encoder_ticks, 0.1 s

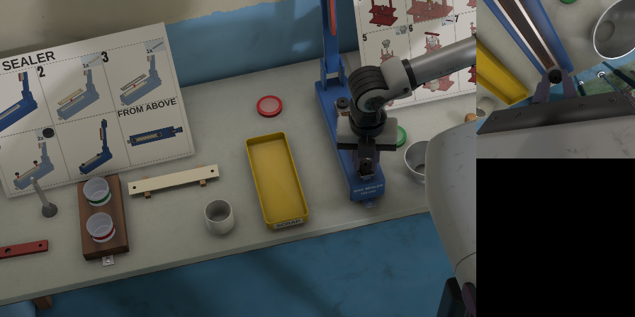R joints 38 100 -99 129 -87 77 108, 575 162 93, 0 0 -100, -30 -95 0, 23. Torso joints 657. Camera -313 453 1384, 60 -3 -80, -19 -98 -10
2478,3187,927,3518,1054,2923,3275,23,657

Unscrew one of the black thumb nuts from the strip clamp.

2482,3183,929,3521,1049,2924,2946,0,657
